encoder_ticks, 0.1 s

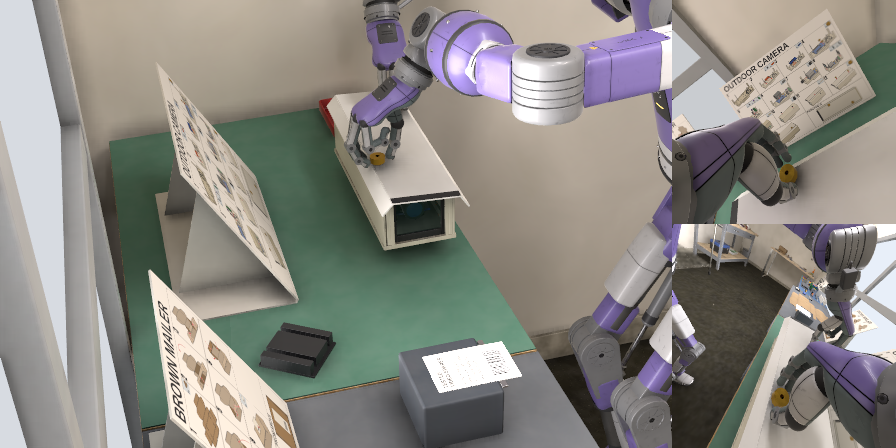R joints 87 68 -63 106 110 -71 -50, 434 -225 125, -1 0 -100, 14 99 0, 30, tips 15 24 124, 24 69 125, 7 69 125, -10 40 66. L joints 114 17 -96 100 54 -84 93, 526 -35 125, 0 -1 -100, -100 -9 0, 29, tips 15 -25 124, 24 -69 125, 6 -69 125, -10 -40 66. Torso joints 464. Base. Camera 900 1457 959, -17 -83 -53, -97 23 -6
3039,2826,1334,3258,3302,1235,1483,30,15,24,124,24,69,125,7,69,125,-10,40,66,3349,2237,954,3191,2665,1089,3103,29,15,-25,124,24,-69,125,6,-69,125,-10,-40,66,464,0,0,2048

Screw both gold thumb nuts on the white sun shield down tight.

3084,2721,1313,3129,3367,1034,1189,29,15,24,124,23,69,125,7,69,125,-10,40,66,3335,2127,969,3072,2706,891,3350,29,15,-25,124,24,-69,125,6,-69,125,-10,-40,66,464,0,0,2048
